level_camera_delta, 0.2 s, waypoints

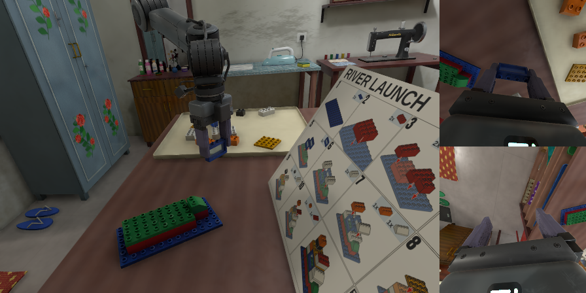R -483 139 383, 0 100 0, 94 0 35, 94. L -34 267 538, 0 100 0, 71 0 71, 62. Base. Camera 351, -4 45 89, 100 9 0

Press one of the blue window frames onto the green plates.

R500500500 L469497456500510501489 B500500500
